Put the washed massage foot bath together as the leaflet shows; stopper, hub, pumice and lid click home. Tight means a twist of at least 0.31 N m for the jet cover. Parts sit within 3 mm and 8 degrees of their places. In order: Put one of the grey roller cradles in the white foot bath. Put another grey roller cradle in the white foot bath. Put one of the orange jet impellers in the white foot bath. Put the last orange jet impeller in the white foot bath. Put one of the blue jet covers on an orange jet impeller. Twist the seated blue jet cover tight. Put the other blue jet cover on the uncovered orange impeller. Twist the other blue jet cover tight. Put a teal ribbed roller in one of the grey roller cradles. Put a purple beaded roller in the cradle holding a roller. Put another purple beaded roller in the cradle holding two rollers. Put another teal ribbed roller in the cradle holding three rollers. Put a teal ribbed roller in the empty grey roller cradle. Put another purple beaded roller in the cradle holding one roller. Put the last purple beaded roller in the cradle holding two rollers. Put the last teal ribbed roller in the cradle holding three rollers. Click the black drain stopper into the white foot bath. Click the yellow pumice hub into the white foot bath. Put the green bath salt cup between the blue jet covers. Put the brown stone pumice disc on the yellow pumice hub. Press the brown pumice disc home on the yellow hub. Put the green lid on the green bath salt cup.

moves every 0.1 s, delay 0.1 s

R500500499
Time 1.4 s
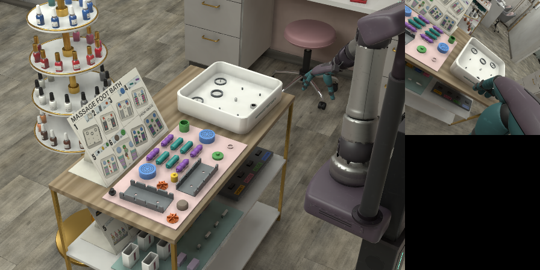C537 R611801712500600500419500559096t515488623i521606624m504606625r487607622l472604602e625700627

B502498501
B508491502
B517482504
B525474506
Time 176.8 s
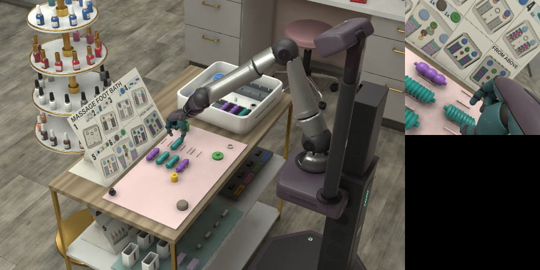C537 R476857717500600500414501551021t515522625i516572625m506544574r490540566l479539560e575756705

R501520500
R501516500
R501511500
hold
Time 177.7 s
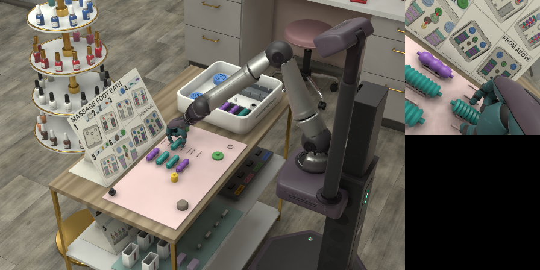C537 R477866717501600500414501551021t515522625i516572625m506544574r490540566l479539560e570758705

Rt500506500
Rt500505500i500496500
Rt500505500i500496500
Rt500500499i500495500
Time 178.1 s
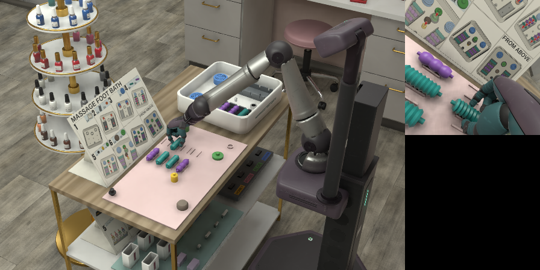C537 R477866717501600500414501551012t515529625i515568625m506544574r490540566l479539560e570758705

Rt500504498i501497499
Rt500508498i501493498m500500497r500501498l500501498
Rt501513497i502490497r500500497l501500497
Rm500500497r500500497l501501497
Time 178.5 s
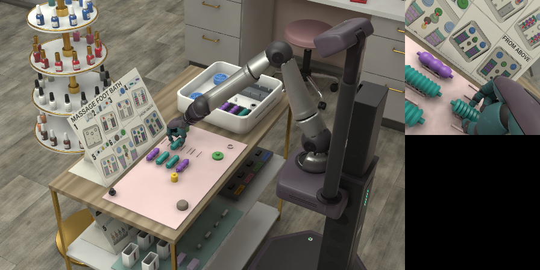C537 R477866717501600500414501551011t515530624i515566625m506544574r490540566l478539559e570758705

R501492500m500500497r500500497l501501497
R502479501i501489497m500500497r500500497
R505464507m500500497r500500497l500500498
R511453517
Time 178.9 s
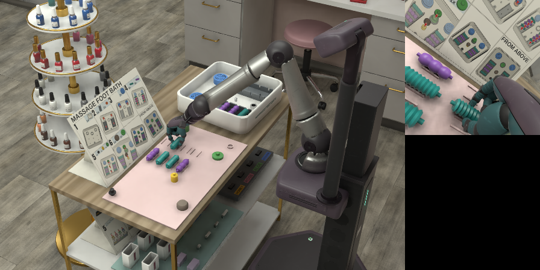C537 R477864717500600500414501551009t515531624i516566625m506544569r490540561l479540555e572757705

R519451530500501501500m500500497r500501497l500500498
R527456541e542489510
R532464550500501500500m500500497r500501498l500501498
R535473556
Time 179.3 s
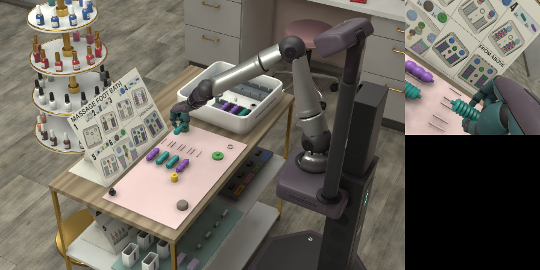C537 R481849725500600500414500551010t515531624i516566625m506544566r490541558l479540553e583753706

R537480559500501500500m500501498r500501498
R538486560
R538490561500501500500
R539493561500501500500e529505521
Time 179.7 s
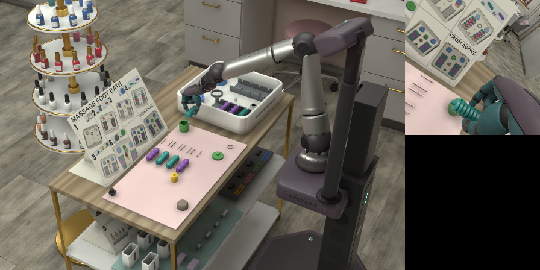C537 R493842743500600500415500552010t515531624i516566625m506545563r490542556l478541552e595751709

R539497562e528508524
R539500562500502500500e528510526
R537508559
R535518554
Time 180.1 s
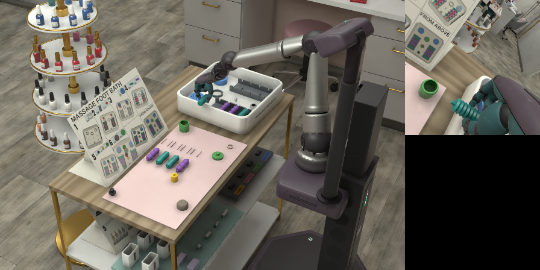C537 R506841762500600500415500553010t515531624i516566625m506545563r490542556l478541552e604753716

R528527543500501500500
R519532528
R510527514
R505517505
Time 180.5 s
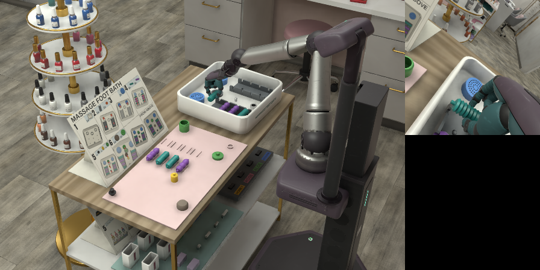C537 R515848777500600500416500554010t515531624i516566625m506545563r490542556l478541552e609758724

hold
Rt502511497m500500499r499501500l500501499
hold
hold
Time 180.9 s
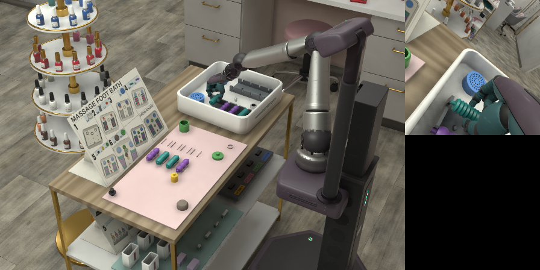C537 R516852778500600500416500554010t515531624i516566625m506545563r490542556l478541551e609759726

hold
hold
R500499499
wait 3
R501500499
R501501499501500499500
R501503499
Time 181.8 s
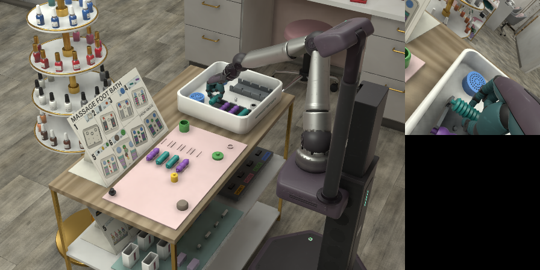C537 R516852778500600500416500554010t516531624i516566625m506545562r490543556l478542551e609759726

R501505499
R501506499501500500500
R501507499
R500507499
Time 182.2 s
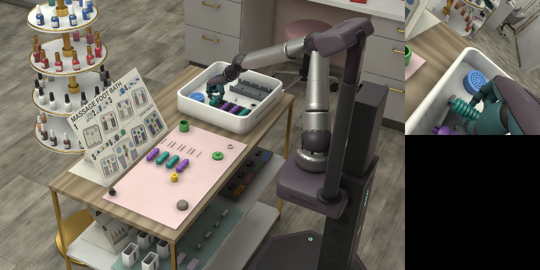C537 R516854778501600501416501555010t516531624i516566625m506545562r490543556l478542551e608759726

R501507499
R501507499
R501507499
R500506499
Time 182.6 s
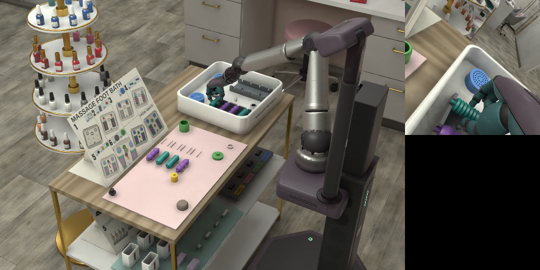C537 R517856778501600501416500554010t516531624i516566625m506545562r490543556l478542551e607759727

R500507500
R501505500
hold
R501501499
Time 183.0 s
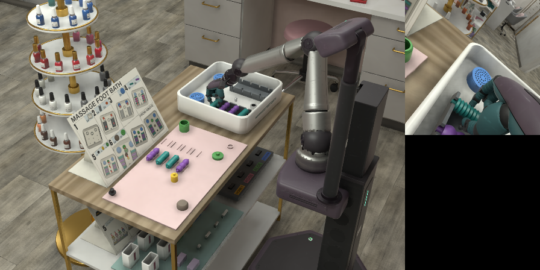C537 R516859778501600501416500554010t516531624i516566625m506545562r490543556l478542551e606760727

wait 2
Rt501508498i501492498
R501499500t500503499i500497499
Rt500499500i500501500
R501496500t500497500i500503500
R500486499t500495500i500504500
R499475497
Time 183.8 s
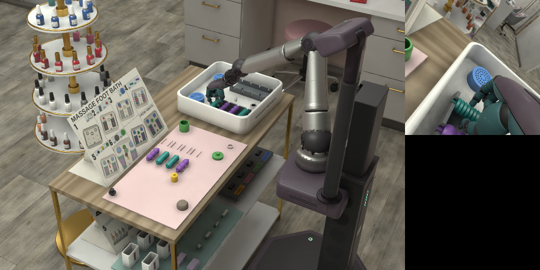C537 R516859778501600501416500554013t516529624i515568625m506545562r490543556l478542551e606760727

R493465485t500496500i500501500m500499504r500498502l500499501
R484460471t500497500m500499506r500499504l501498505
R475466457500499500500m500500506l500499504e492484472
R469474447m500500506r500499506l501498504e486486472
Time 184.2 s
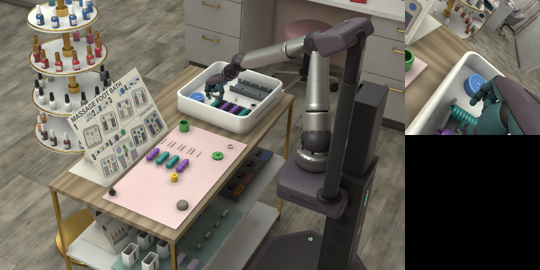C537 R514849775501600501416500555018t516524624i515571625m506544566r490541558l478541553e607757722

R467484442i500501500m500500502l501498503
R466490439499499500500m500500502r500499505l501499503
R465494438m500500502r500500502
R465497438t500499500r500500502l500500502
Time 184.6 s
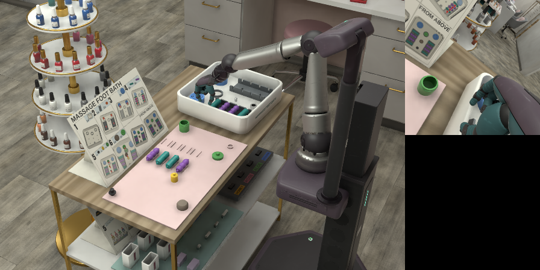C537 R503843758501600501416500554020t516523624i515571625m506544571r490540564l479539558e601753714

R465498438500499501500m500500502
R465499439m500500502l500500501
R465500439500499501500e474501487
R465501439500499500500
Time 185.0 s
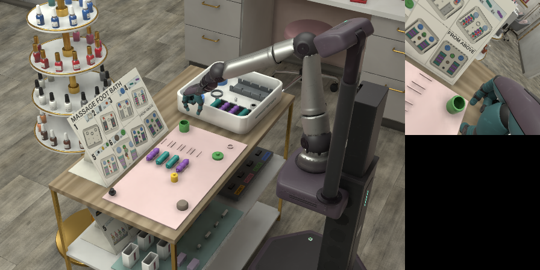C537 R493842741501600501415500553021t516522624i515572625m506544573r490540566l478538559e593751707

R465502439500499500500
R465504439
R465507439499499501500
R465511440499498501500
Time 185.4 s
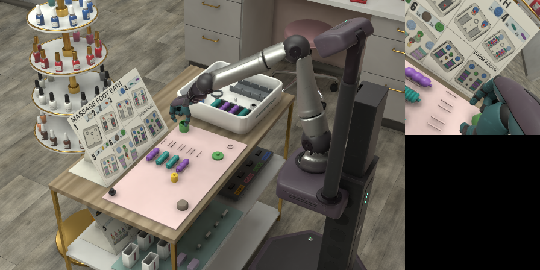C537 R479843720501600501415500552021t516522624i515572625m506544574r490540566l478539560e583752703

R467517442e460514492
R470523447
R478527460
R486528474
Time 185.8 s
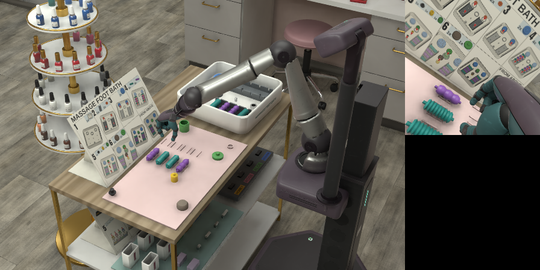C537 R467848701500600500414500551021t516522624i515572625m506544574r490540566l478539560e571756701

R494520486
hold
hold
hold
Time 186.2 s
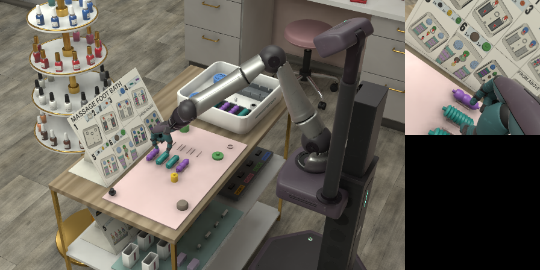C537 R463855694500600500414500551021t516522624i515572625m506544574r490540566l478539560e564759699

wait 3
R501499501
hold
R502499502
R502499501
hold
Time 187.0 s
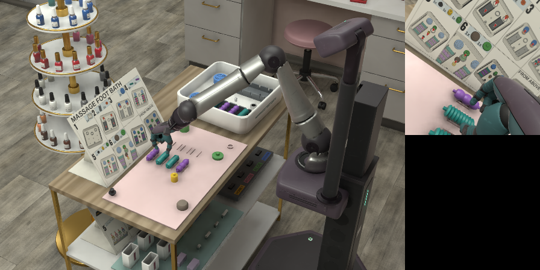C537 R463856695500600500414500551021t516522624i515572625m506544574r490540566l478539560e564759699

hold
R501506500
R502513500
R502520500
R501522500
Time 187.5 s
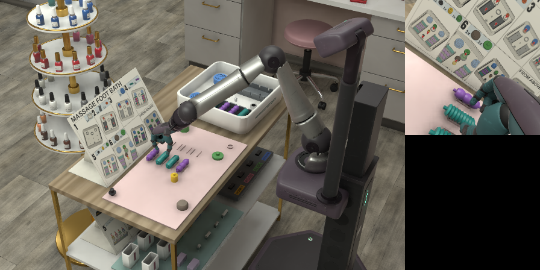C537 R463856695500600500414500551021t516522624i515572625m506544574r490540566l478539560e563760699

R501520500
R501516500
R502510500
hold
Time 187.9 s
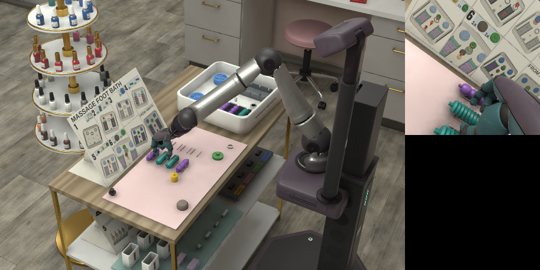C537 R463864695500600500414500551021t516522624i515572625m506544574r490540566l478539560e560761698

hold
Rt499500500
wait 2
Rt500504500i500496500
hold
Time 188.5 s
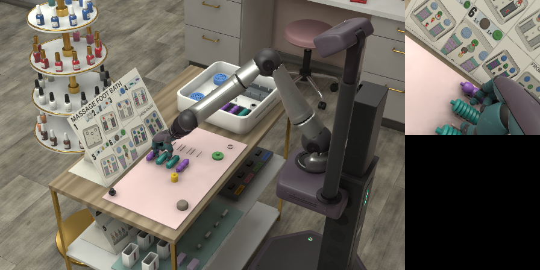C537 R464865694500600500414500551019t515523624i515572625m506544574r490540566l478539560e560762698

Rt500504500i500496500
Rt500503500i500496500
Rt500503500i500496500
Rt500503500i500498500
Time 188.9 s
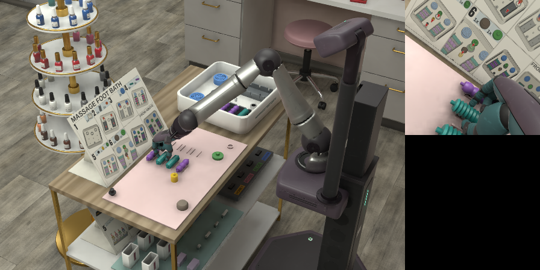C537 R464865694500600500414500551013t515528624i515567625m506544574r490540566l478539560e560762698

Rt499500500
Rt500504499i500495499m500500499r500500499l501501499
Rt501508498i501490498m500500497r500500497l501501497
Rt501510497i501489497
R502492501m500500497r500500497l501500497
R503479502t501511497i502489497m500500497r500500497
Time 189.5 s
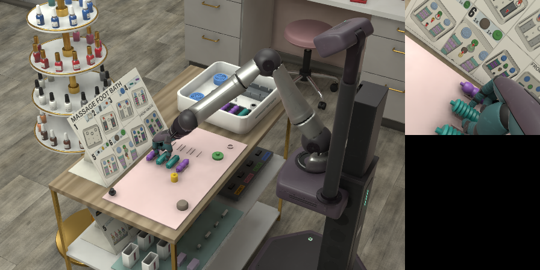C537 R464865695500600500414500551010t515529624i515565625m506544572r490540564l479540557e560762698

R509466509m500500497l500500498e522488508
R520457520m500500497r500500497l500500498
R532458533
R542463542500501500500m500500497r500501497l500501498
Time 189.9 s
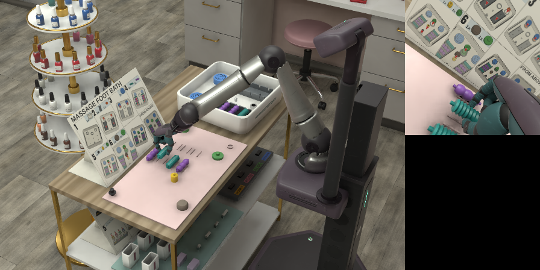C537 R466857697500600500414500551010t515529624i516565625m507544568r490540561l479540554e566758699

R547472548
R550478550m500500497r500501498l500501498
R551483552
R552486553
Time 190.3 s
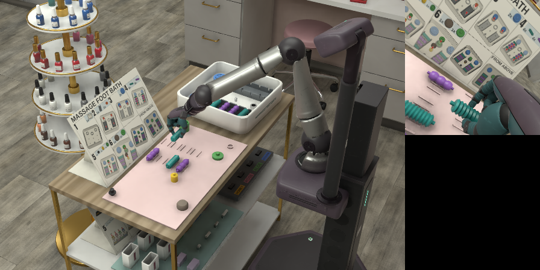C537 R480847710500600500414500551010t515529624i516565625m507544565r490541558l478541552e582751700

R552488553500501499500m500501499r500501499l500501499
R552490553e541493495
R552492553500501500500e538495496
R553494553500501500500r500501499
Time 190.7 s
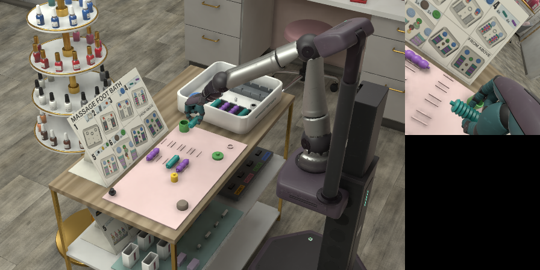C537 R497843727500600500415500552010t515529624i516565625m507545563r490542557l478542551e597747698

R553494553
R553495554
R553496554
R553496554500501500500
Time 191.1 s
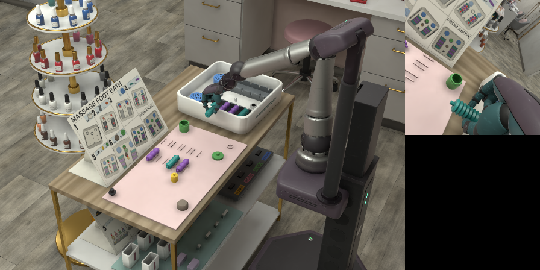C537 R514841743500600500415500553011t515529624i516565625m507545563r490543556l478542551e607746696

R553497554e531505513
R553497554e532507517
R553498554e534509520
R553498553501501500500e534511521
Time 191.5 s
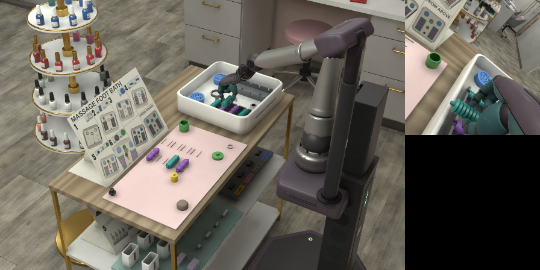C537 R530840760500600499415500553011t515529624i516565625m507545563r490543556l478542551e617748699

R553500553
R553500553
R553503553
R553505552500501500500
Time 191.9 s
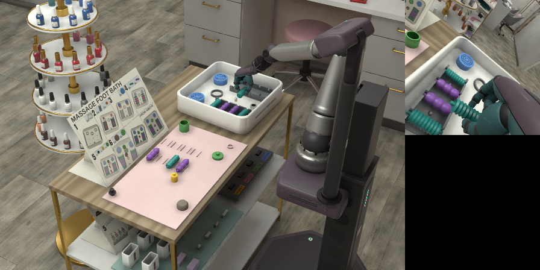C537 R548840777500600500416500554011t515529624i516565625m507545563r490543556l478542551e628752706

R551511551
R549519549500501499500
R541526540500501499500
R529530528
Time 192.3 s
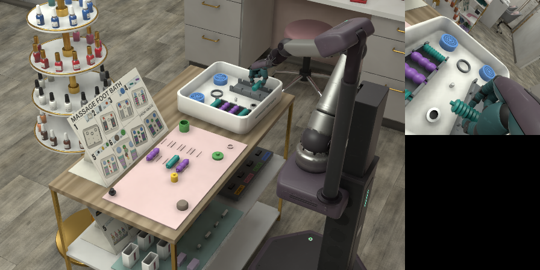C537 R564843793500600500416500555011t515529624i516565625m507545563r490543556l478542551e638759715

R516526515
R507516506
Rt503511497
R501502499
